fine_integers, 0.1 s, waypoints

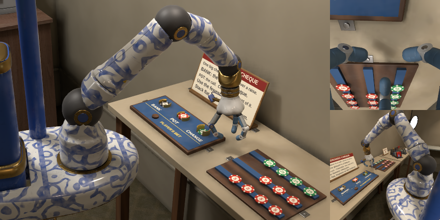R 558 48 45, 7 -18 -98, 98 -16 10, 52, tips 0 -34 135, 30 18 136, -29 17 135. Base. Camera -102 -1145 912, 29 82 -50, 95 -30 5
55817,4813,4517,22597,19026,-950,5215,0,-3407,13500,2967,1756,13552,-2905,1705,13484,0,0,0

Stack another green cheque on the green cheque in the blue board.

57594,2113,4524,22951,18574,-1015,5222,0,-3420,13466,2963,1668,13552,-2855,1700,13445,18,-31,-1
